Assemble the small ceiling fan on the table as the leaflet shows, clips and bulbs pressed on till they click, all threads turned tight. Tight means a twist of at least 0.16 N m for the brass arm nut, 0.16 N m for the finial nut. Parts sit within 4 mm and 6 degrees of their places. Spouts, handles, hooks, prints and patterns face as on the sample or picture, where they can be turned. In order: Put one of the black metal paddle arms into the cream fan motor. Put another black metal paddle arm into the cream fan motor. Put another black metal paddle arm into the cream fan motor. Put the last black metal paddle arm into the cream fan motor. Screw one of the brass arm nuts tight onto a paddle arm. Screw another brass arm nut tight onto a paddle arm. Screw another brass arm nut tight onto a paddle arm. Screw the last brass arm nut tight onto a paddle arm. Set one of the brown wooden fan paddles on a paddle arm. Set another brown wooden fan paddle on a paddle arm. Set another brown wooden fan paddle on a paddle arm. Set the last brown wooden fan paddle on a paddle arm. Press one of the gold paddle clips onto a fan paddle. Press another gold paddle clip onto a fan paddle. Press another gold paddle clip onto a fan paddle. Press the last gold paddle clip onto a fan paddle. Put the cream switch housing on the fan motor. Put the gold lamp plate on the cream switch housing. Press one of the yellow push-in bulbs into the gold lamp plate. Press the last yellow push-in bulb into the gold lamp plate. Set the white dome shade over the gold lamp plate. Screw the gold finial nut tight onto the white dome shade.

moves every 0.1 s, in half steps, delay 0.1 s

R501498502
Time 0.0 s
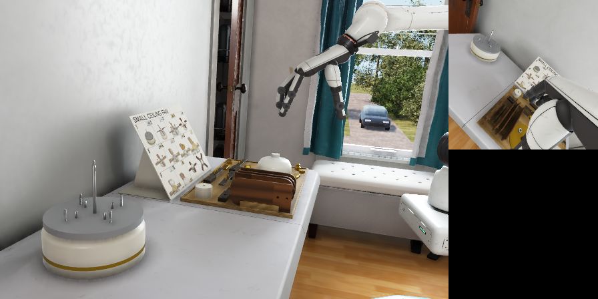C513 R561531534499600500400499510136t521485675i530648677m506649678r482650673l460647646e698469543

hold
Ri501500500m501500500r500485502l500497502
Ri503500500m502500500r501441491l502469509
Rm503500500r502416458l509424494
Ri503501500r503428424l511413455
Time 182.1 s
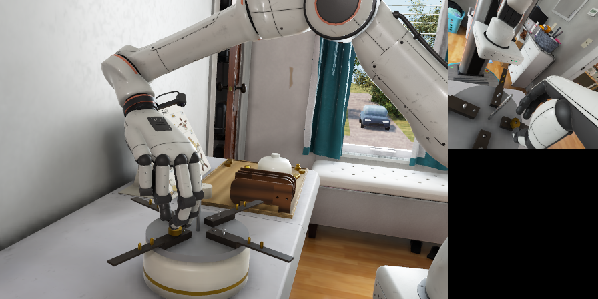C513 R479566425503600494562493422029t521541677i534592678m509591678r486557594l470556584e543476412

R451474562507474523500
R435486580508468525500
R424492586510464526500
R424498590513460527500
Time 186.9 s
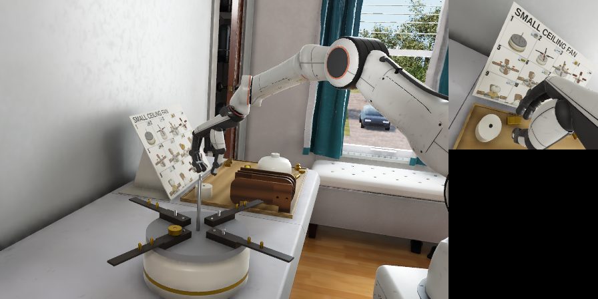C513 R488584561500600500418500557029t521541677i534592678m509591678r486557594l470556584e565497457

hold
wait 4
R499496498
hold
R501498497
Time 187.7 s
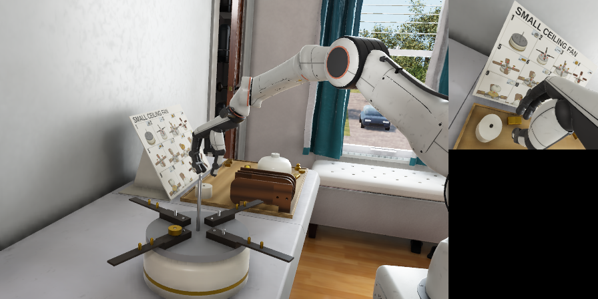C513 R488584561500600500418500558029t521541677i534592678m509591678r486557594l470556584e565497457

hold
hold
B500498500
B498491500
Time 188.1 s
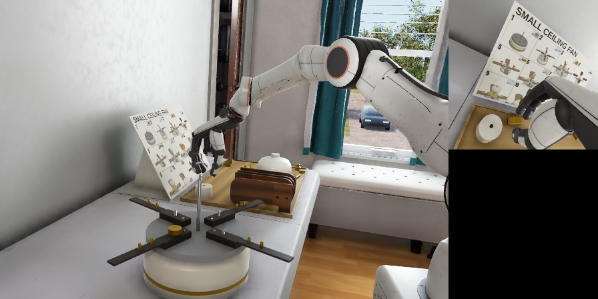C513 R488584561500600500418500558029t521541677i534592678m509591678r486557594l470556584e564497457

B496480500
B494469500
B492460500
R502498499 B491453500
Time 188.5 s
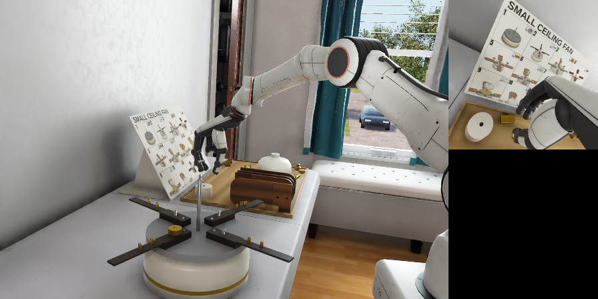C513 R490584569500600501418500558029t521541677i534592678m509591678r486557594l470556584e567497464

B489445500
B488440500
B488436500
B487434500
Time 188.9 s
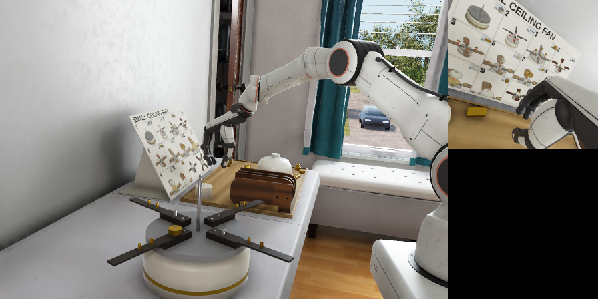C513 R497584591500600501418500558029t521541677i534592678m509591678r486557594l470556584e573497487

B487434500
B487435500
B488438500
B489442500
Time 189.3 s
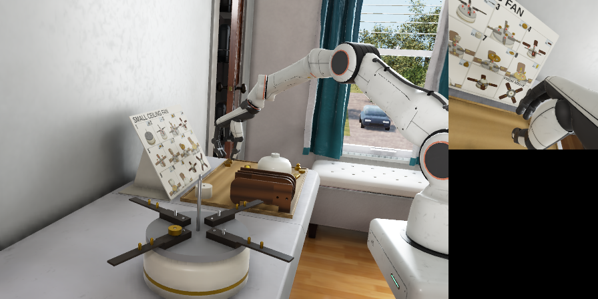C513 R505584619500600500418500558029t521541677i534592678m509591678r486557594l470556584e582497515

B490449500
B491457500
B493465500
B495475500
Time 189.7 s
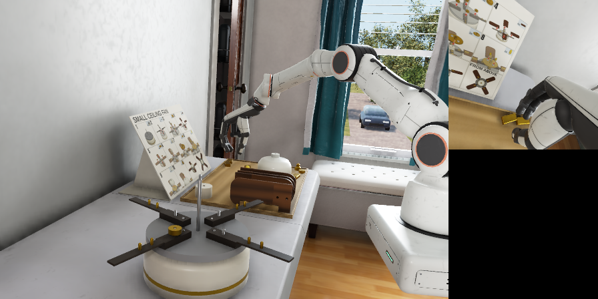C513 R512584642500600500418500558029t521541677i534592678m509591678r486557594l470556584e588496537

B497485500
hold
hold
hold
